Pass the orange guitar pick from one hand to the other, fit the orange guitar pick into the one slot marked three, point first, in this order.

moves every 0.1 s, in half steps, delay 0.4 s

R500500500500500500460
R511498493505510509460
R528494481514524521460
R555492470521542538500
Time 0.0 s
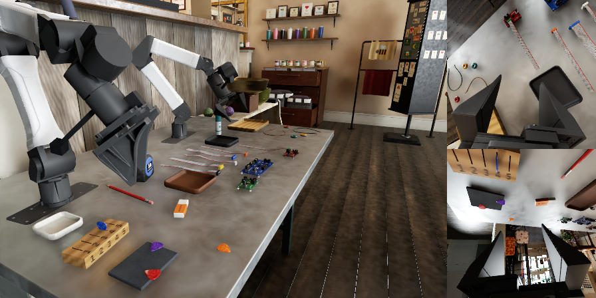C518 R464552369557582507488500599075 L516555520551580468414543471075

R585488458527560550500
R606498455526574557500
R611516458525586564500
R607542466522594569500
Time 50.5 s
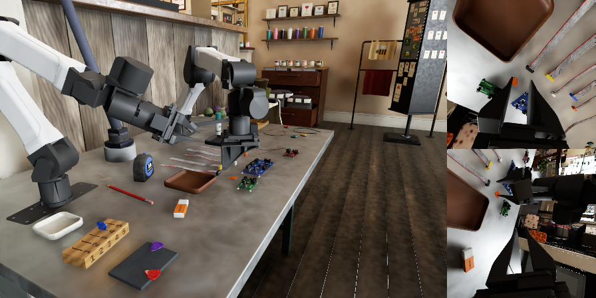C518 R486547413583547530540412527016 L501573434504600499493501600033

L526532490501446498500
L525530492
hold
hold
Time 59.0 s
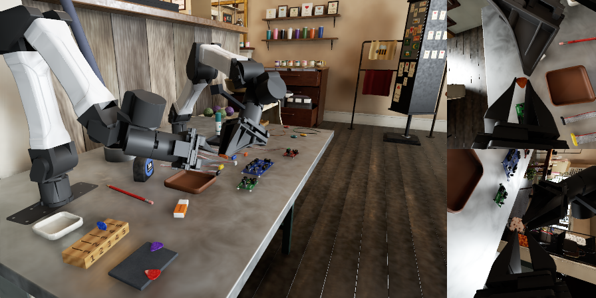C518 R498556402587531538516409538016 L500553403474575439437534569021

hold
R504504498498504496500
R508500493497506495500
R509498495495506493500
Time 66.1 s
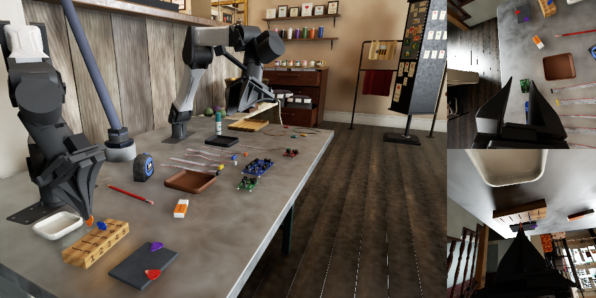C518 R444568359557580480534499594000 L507532420487577438435541564036

R520530498503488497500
R521524496501488496500
R518520497499488494500
R517516498
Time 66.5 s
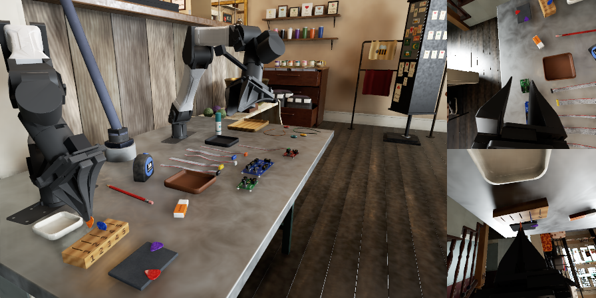C518 R444569358558579479534500594000 L507532420487577438435541564036

hold
R512512502500492497500
hold
hold
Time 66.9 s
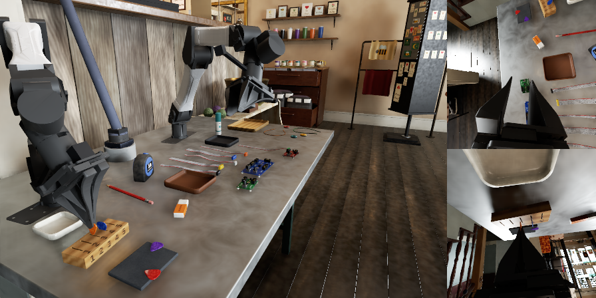C518 R446571358558579482531499595000 L507532420487577438435541564036

hold
hold
hold
R505498504501502496500
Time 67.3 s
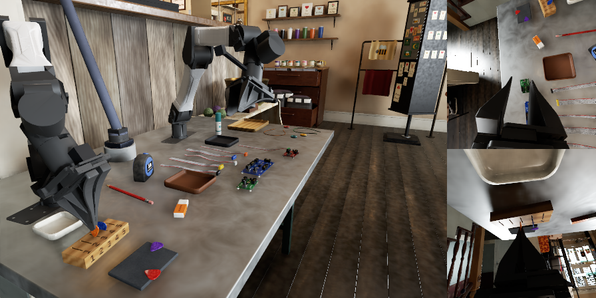C518 R447572357559579482530499596000 L507532420487577438435541564036

R504490501501508493500
R504486501502512491500
R506484502502514491500
R506486502502512491500
hold
R503496503504506495500
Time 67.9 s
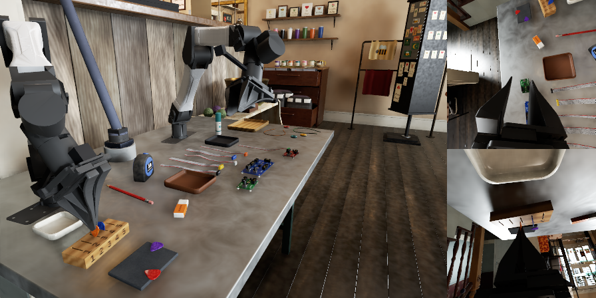C518 R447572357559579482530499595000 L507532420487577438435541564036

hold
hold
R505506504501496498500
R505512507502490501500
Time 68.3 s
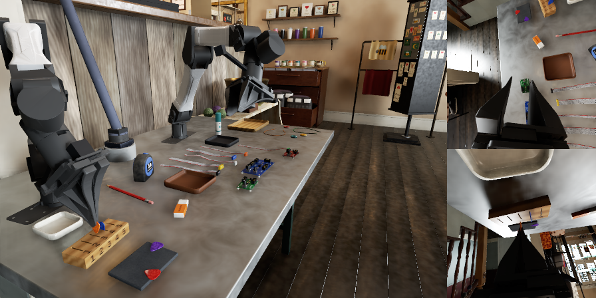C518 R447570357561577480534497594000 L507532420487577438435541564036

R505514507502486501500
R507516508500484503500
R505514507
R505510507500488500500
R503506505498490499500
hold
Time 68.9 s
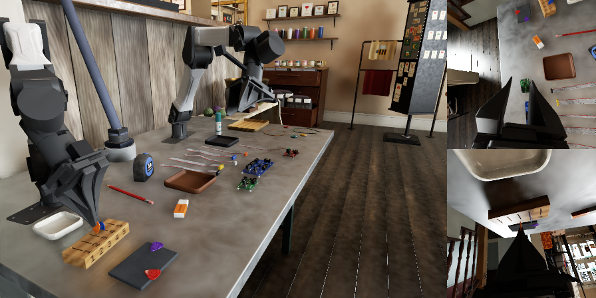C518 R448570357561577481534497594000 L507532420487577438435541564036

R503506505
hold
hold
R503508505503494500500
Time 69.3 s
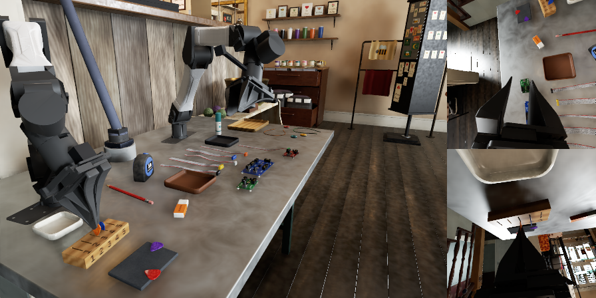C518 R448572358560578483530497595000 L507532420487577438435541564036

R503512505
R502514507504494501500
R501514506
R501512506
hold
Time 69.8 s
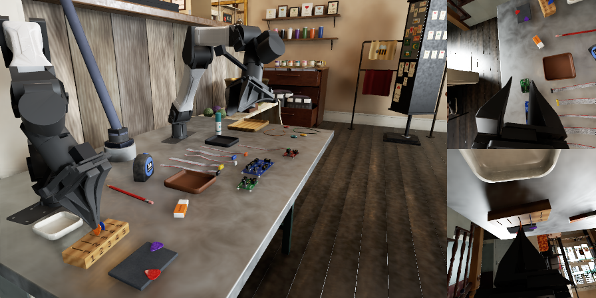C518 R448572358561578483529498596000 L507532420487577438435541564036

R503508505503496500500
hold
hold
hold
